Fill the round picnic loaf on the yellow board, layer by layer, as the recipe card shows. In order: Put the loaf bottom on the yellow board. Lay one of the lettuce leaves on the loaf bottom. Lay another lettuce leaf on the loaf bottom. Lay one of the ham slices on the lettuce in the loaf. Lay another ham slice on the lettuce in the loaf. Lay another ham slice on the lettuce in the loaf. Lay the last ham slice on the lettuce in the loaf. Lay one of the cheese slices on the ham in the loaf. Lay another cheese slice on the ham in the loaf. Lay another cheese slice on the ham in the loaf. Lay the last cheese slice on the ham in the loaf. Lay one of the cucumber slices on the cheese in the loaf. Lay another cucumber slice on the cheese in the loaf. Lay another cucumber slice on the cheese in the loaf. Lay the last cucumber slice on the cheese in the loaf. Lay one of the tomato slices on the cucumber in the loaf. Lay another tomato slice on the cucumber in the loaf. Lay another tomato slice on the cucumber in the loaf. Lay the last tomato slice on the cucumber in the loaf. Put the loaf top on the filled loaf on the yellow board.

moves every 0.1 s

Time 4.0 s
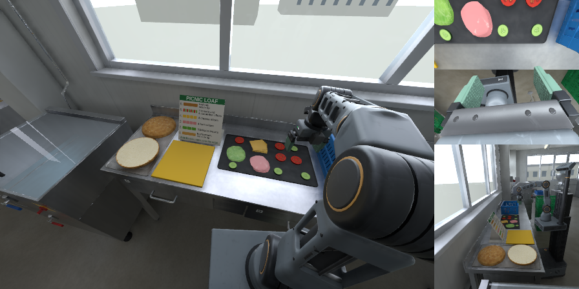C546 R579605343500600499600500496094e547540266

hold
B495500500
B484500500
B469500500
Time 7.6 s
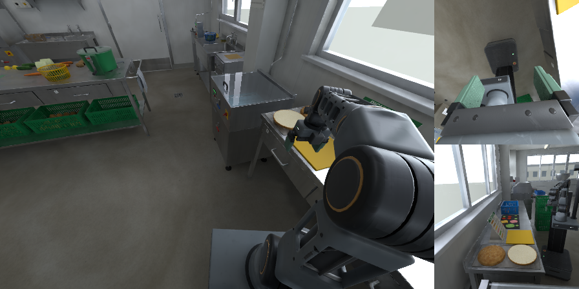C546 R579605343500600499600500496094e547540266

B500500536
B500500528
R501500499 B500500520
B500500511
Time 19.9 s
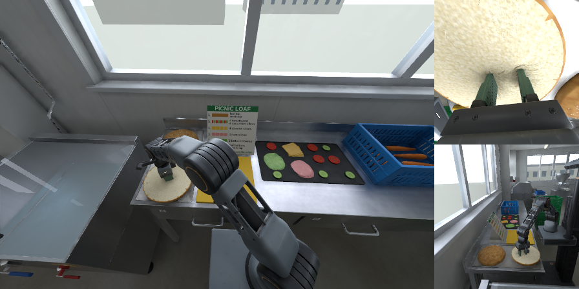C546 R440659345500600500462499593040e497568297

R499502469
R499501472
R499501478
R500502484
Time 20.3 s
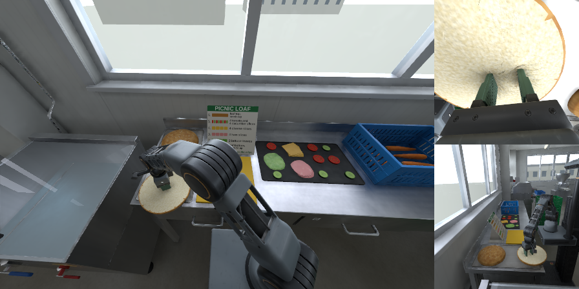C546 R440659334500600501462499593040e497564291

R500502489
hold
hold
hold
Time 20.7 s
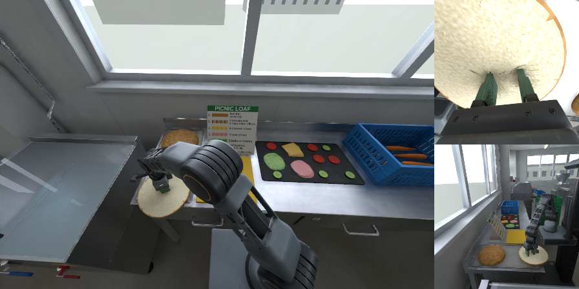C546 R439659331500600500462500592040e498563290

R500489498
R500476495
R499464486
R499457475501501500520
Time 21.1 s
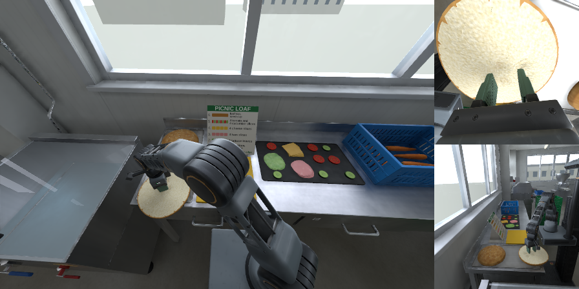C546 R439650328500600500462500593040e501559286

R498459467506503501500
R498466465512507502500
R498478467519512503500
R498489470526516504500
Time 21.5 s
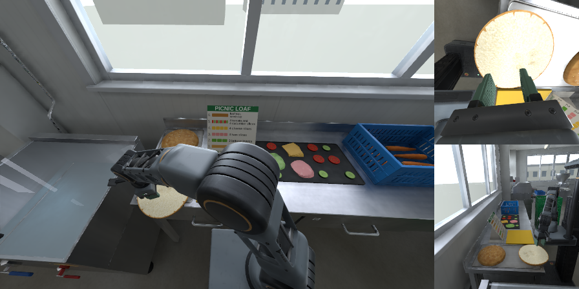C546 R439636314498598518472482594052e509549273

R498494471529518505500
R498496471530518506500
R499503471531515505500
R499512470532511503500
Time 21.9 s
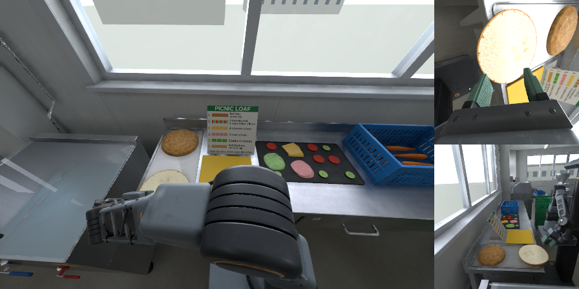C546 R438635301501580561498439580060e508548262

R498520471531506502500
R498527473529502501500
R499530478526500500500
R499529483524500499500
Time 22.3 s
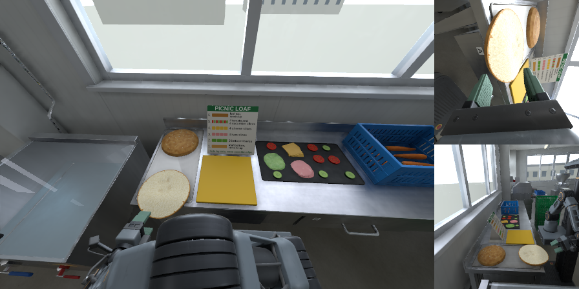C546 R438645289503546589502411546060e492559252

R500528493520500499500
R500528502515500499500
R501523506511500499500
R501517506508500500500
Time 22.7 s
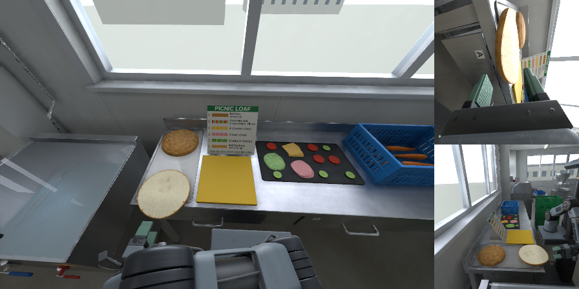C546 R438657288504522597501402522060e480573247

R501510504505500500500
hold
hold
hold
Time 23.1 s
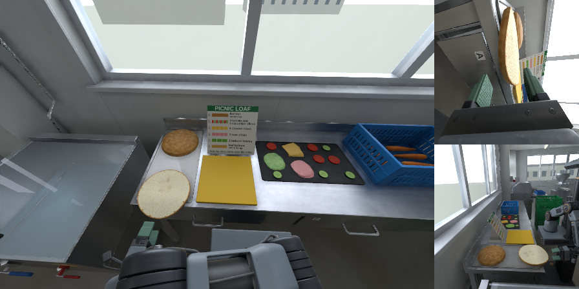C546 R438659290504517598501402517060e477577247

R500501508
R501502516
R502502521
R502502521
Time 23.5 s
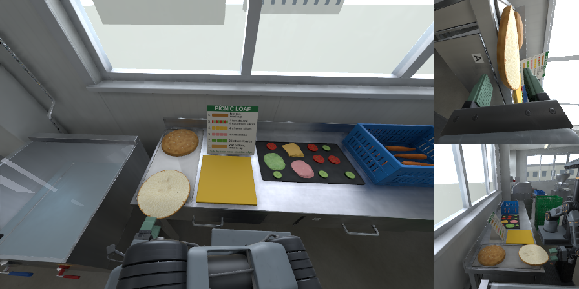C546 R438660295504518598501402518060e477577251

R501501521
R501501521
R501500520
R501500516
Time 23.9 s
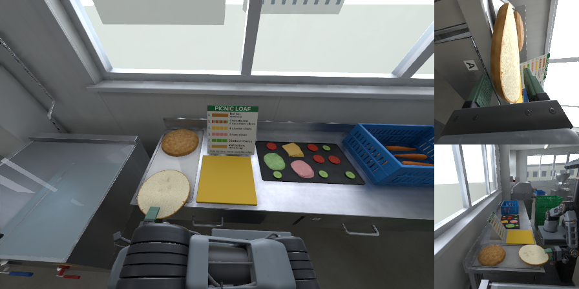C546 R438660305504518598501402518060e477577256

R501499509
hold
R500500500
R500500500500500500460
R500500500500500500460
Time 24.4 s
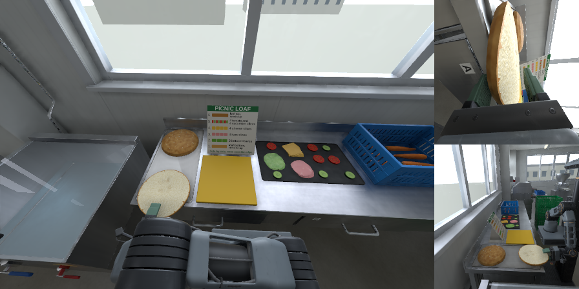C546 R439660307504518598501402518060e477576258

R500500500500500500460
hold
R500500500500500500464
hold
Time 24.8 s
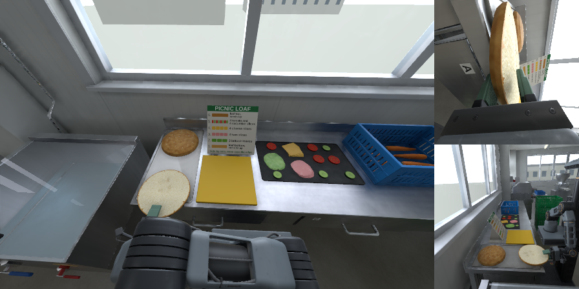C546 R439660307504518598501402518032e477576258

hold
hold
hold
R500500500500500500496
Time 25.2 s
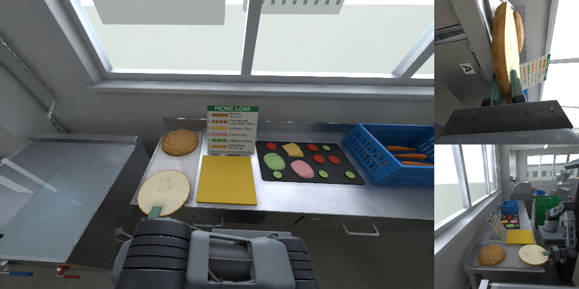C546 R439660307504518598501402518016e477576258

hold
hold
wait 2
R501495501497500500496
R501489503493500500509
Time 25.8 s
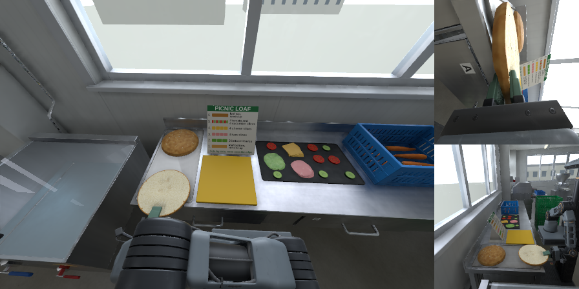C546 R439659307504519598500402519013e478575258

R501483504489500501500
R500487503492500501500
hold
hold
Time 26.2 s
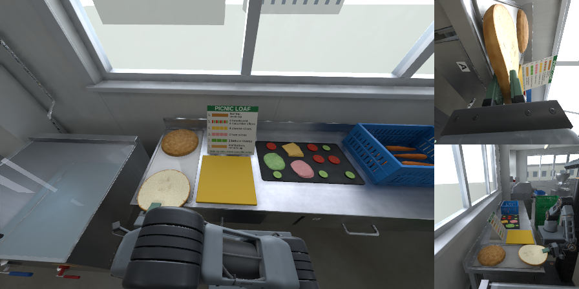C546 R439655308503530595501405530015e483568259

hold
R501479508486500500500
R501459515473500501500
R503454520470500502500
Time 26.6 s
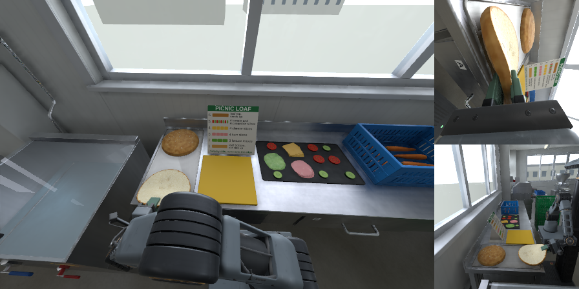C546 R439646311504548588502412548015e493558262

R501460522472500501500
R500465525474500501500
R502467528474500501500
R502470531474500501500
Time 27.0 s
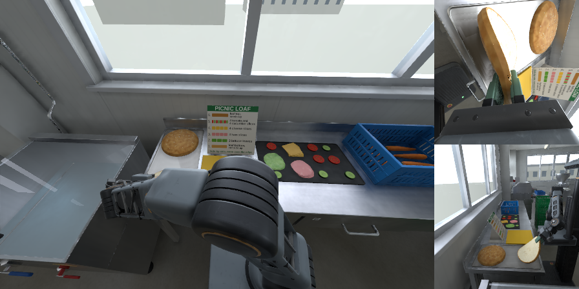C546 R439631322503580561503439579015e508549269

R501473533474500501500
R502478535474500501500
R502480535475499501500
R502476531481499501500
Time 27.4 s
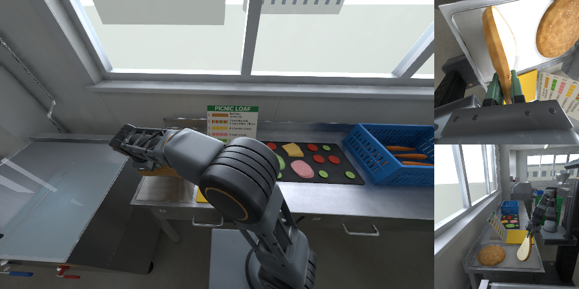C546 R440620337501597525504475597015e508552280

R503470525487500501500
R509467519492501501500
R518468517496503500500
R531479515499506500500
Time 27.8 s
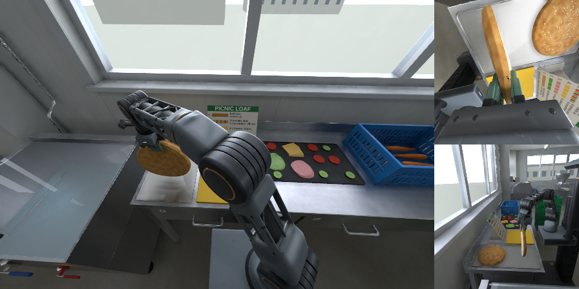C546 R444607347501599511506489599015e509554287

R542491513500507500500
R547498512500508500500
R547499512500508500500
R547499512500508499500
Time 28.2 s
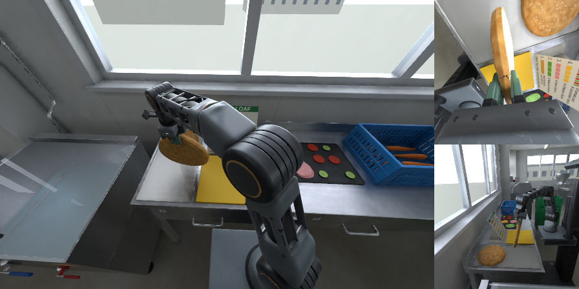C546 R463605353501599510518490598015e519549284

R547499512500509499500
R547499512500509500500
R547499512500508500500
R547499512500508499500
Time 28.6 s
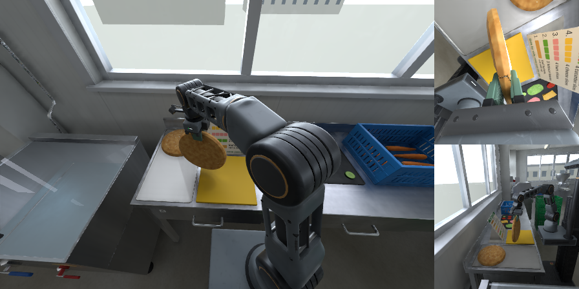C546 R484605358502599510530490595015e528545282

R547500512500508499500
R547499512500508499500
R547499512500509499500
R547499512500509500500
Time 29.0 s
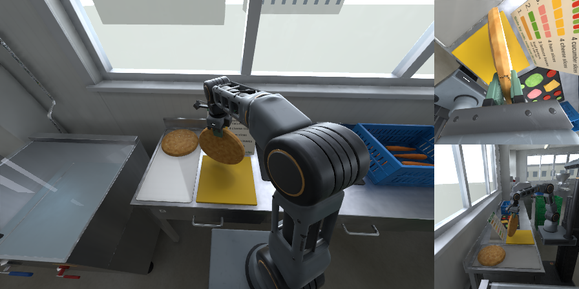C546 R504605364504599509542490590015e534544281

R546500512501508500500
R542502511501507499500
R535506508501506499500
R521515503502504498500
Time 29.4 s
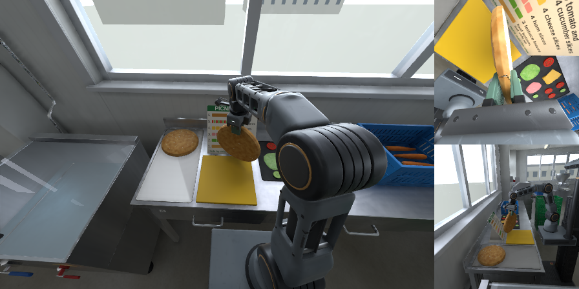C546 R523606368505599510552489585015e538544282

R506522497504502497500
R493521487506501496500
R485515477507500495500
R481511471509500494500
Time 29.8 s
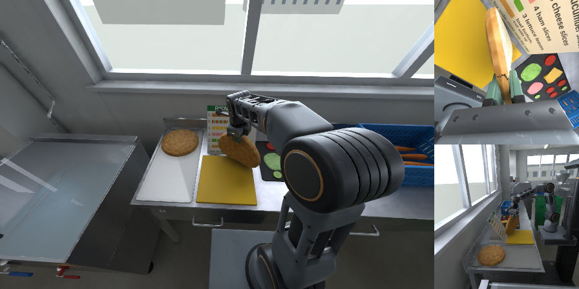C546 R522615363511598517552479583015e538542276

R481511471510500494500
R481513472511500493500
R482516473512500492500
R483518474512500492500
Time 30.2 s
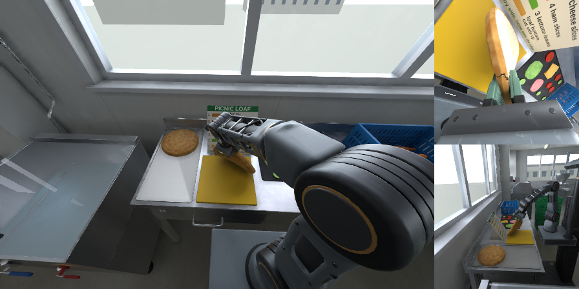C546 R513621351522592534549460577015e539540266

R485519476512500493500
R486521479512500493500
R488523481512500493500
R489523484510500493500
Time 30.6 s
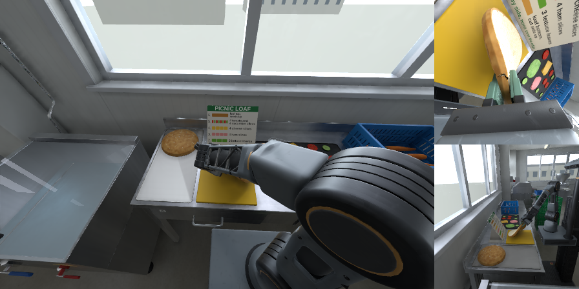C546 R508631341531581550543441568015e537540264

R491522486509500494500
R493521489508500495500
R494521490508500496500
R495521492507500496500
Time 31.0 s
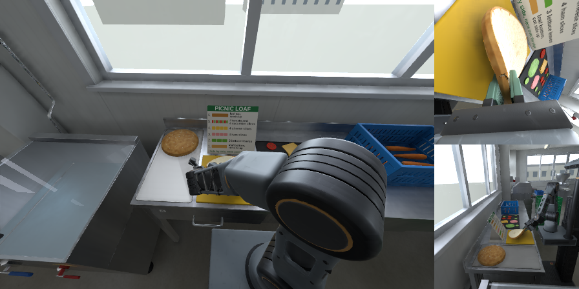C546 R504640336538570560537429559015e529542269

R495521493506500496500
R496521493507500496500
R496520493507500496500
R496516494505500496500
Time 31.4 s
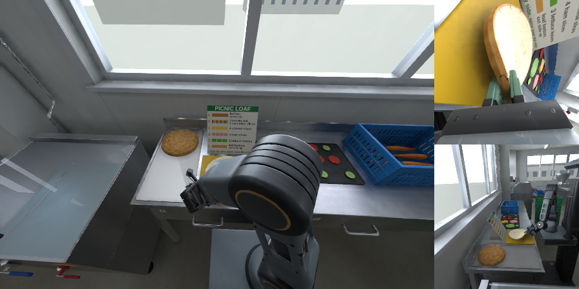C546 R502649333542561567532421551015e518546275

R497512496504500497500
R499506498
hold
hold
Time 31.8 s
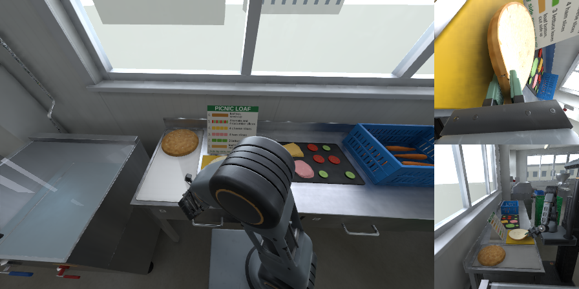C546 R501652332543557570530418548015e513548276

R500500500500501500515
hold
hold
hold
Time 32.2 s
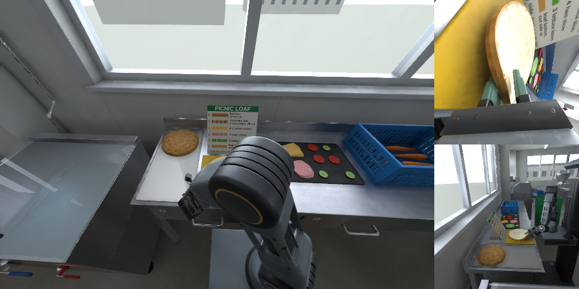C546 R501652332544557569531418548029e513549276

hold
hold
R501498501500500500516
R502494503
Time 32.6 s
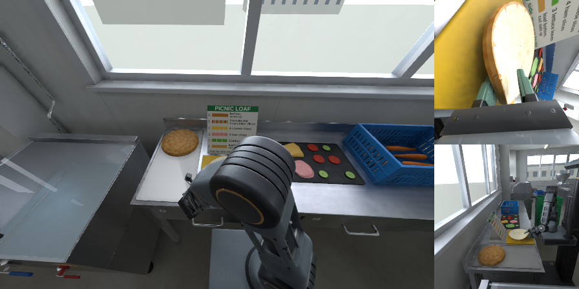C546 R502652332544557569530418548043e513548276

R500494499
R494498490
R490502484
R489505483
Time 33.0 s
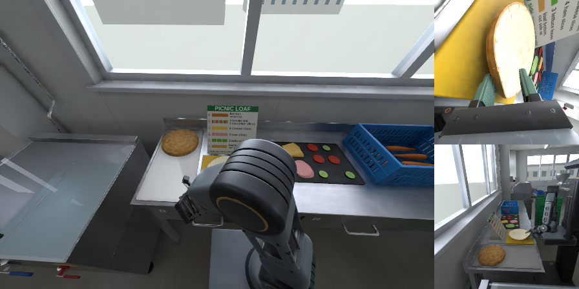C546 R499651327544557569530418548046e513548274

R488505482
R487503480
R488494480497500502500
R489482483494500504500
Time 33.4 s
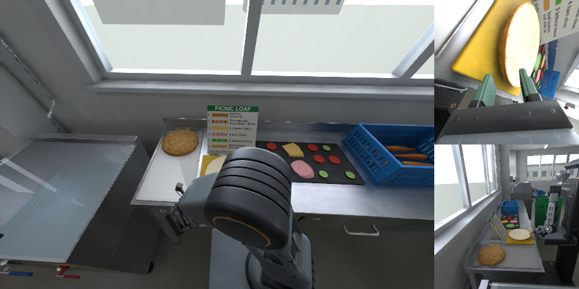C546 R494650319543560568532420550046e511548270

R491470485490500506500
R493462488487500508500
R495458491487502510489
R497457495487506511500
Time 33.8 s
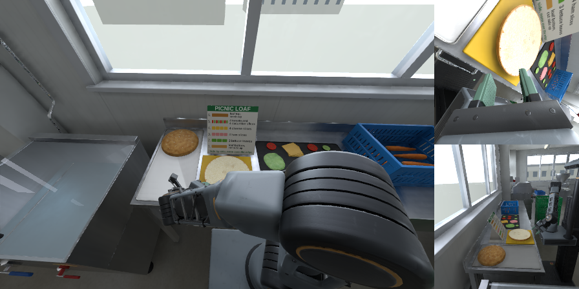C546 R491636314536574557541433562046e530541263

R502463503489514513500
R510475514493524515500
R516484522495530515500
R517489524497532514500
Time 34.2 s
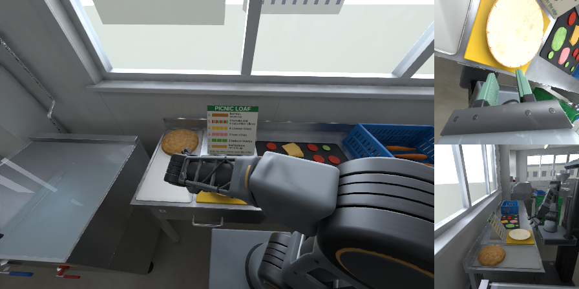C546 R495623320532589533576455547035e540540260

R517490525498534514500
R517490525498534514500
R517491525498533513500
R517491525498532513500
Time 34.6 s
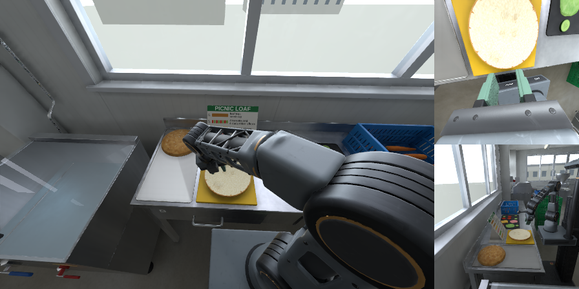C546 R502619331525596514597474502035e539540262

R516491525499533513500
R516490526499533513500
R515491525498531513500
R514491524498529513500
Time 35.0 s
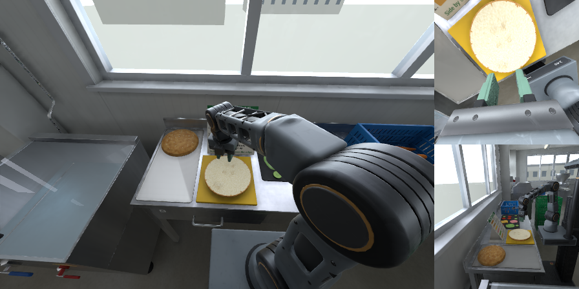C546 R509615342509600502589493455035e538541267

R511492520499525511500
R508495513499517507500
R504497507500509503500
R502499503500504501500
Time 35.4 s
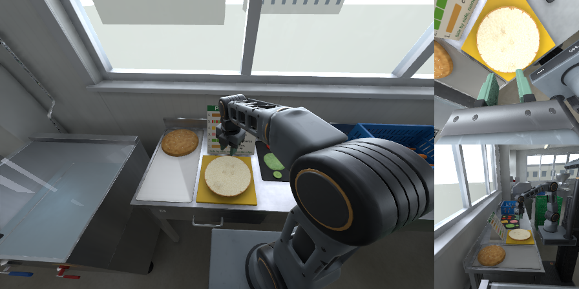C546 R512613348500600500577500436035e539541270

hold
hold
hold
R512500503
R527500507
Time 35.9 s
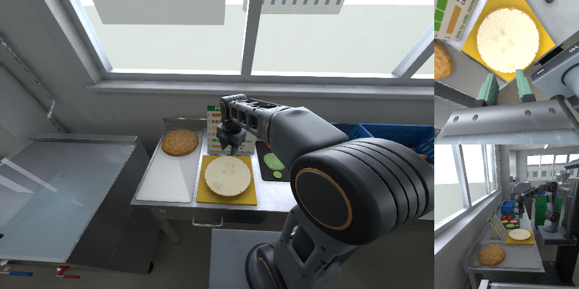C546 R512613348500600500577500436035e539541270

R544500512
R556500514
R563500516
R565500517
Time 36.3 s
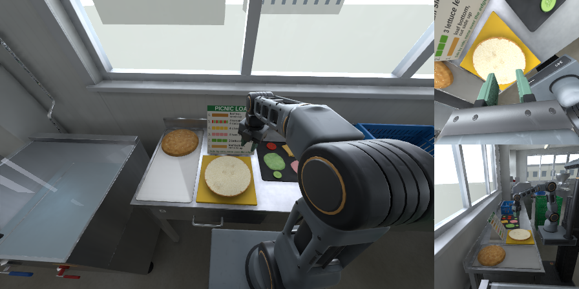C546 R536613354499600500577501436035e542541272

R565500517
R564500516
R564503516
R563508516
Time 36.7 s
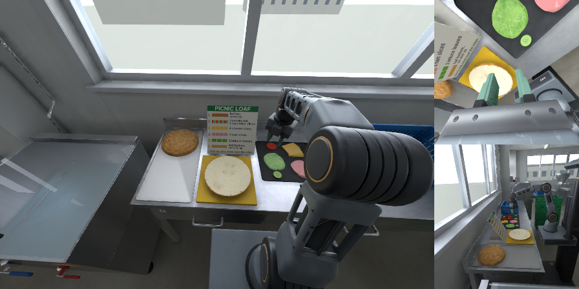C546 R564613362499600500577501436035e548544281

R554524514
R544541512
R532553509
R523556506
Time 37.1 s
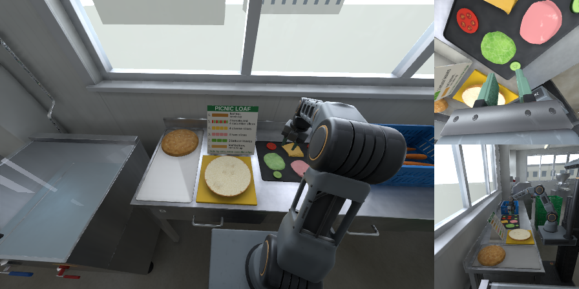C546 R584629367499600500577501436035e557549293

R514545504
R509530502
R504515501
hold
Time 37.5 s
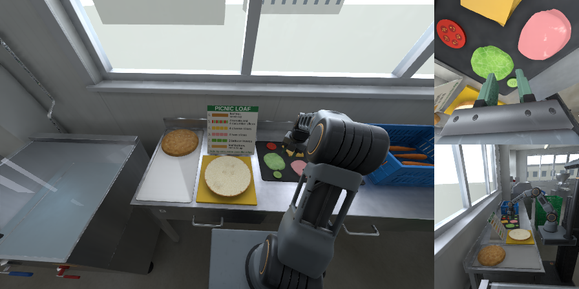C546 R589643368499600500577501436035e560554298

hold
hold
R499503500
R498512498
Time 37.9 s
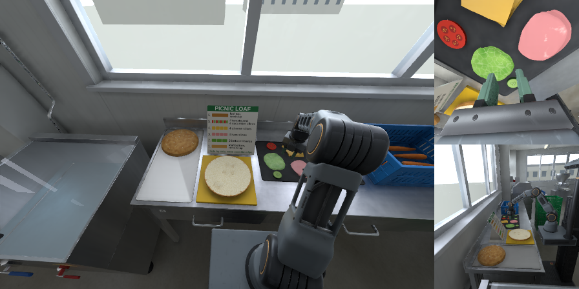C546 R588644368499600500577501436035e560554299

R496522496
R495528496
R495530496
R497527497
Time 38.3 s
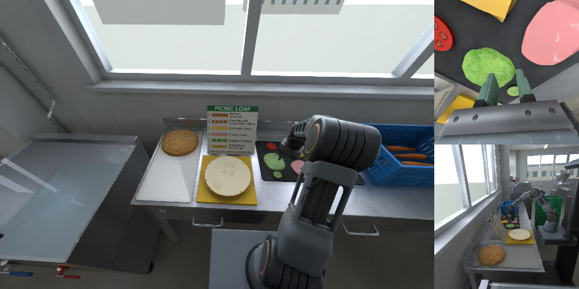C546 R587655366499600500577501436035e561556302

R499521499
R500513500
R500506500
R500503500
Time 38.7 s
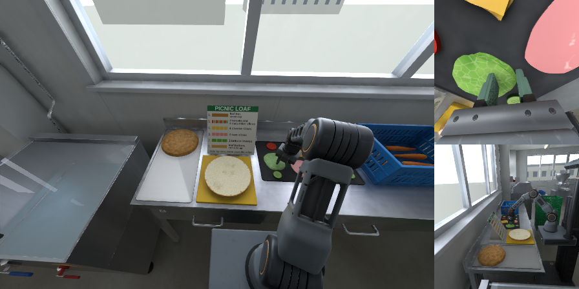C546 R586662366499600500577501436035e562558304

R500502500
R500502500
R500502500
R500502500
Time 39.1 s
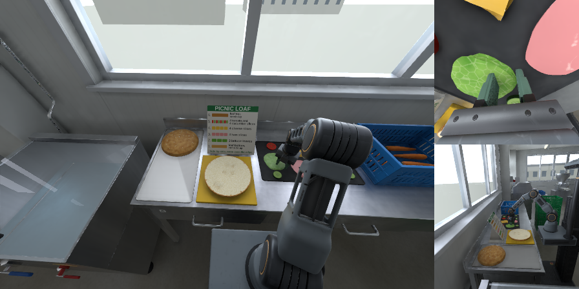C546 R586663366499600500577501436035e562559305

hold
hold
hold
R500502500
hold
hold
hold
hold
R500503500
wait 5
R499502501500500499489
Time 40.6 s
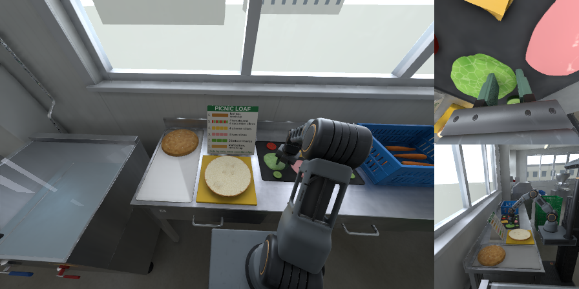C546 R586663366499600501577501436035e563559305

R497502502
R495503504499500500478
R494503505
R495502504500500500475
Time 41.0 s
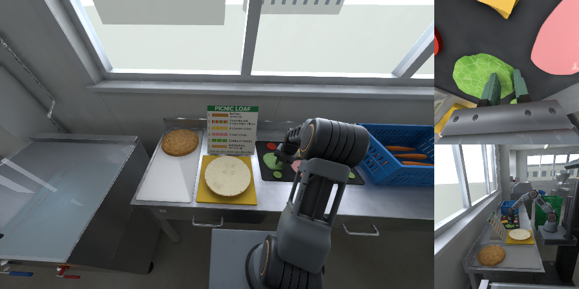C546 R585663368499600500577501436022e562559306

R496502504
R497503503
hold
R499503500
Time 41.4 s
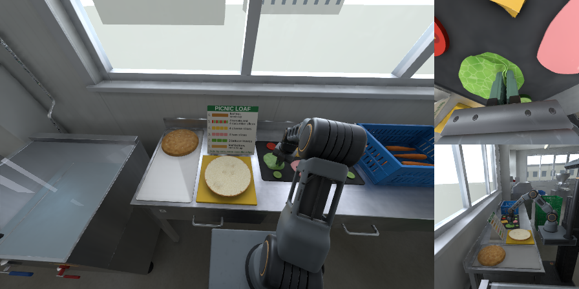C546 R583663369499600501577501436006e561560306

R499503500500500500497
hold
hold
hold
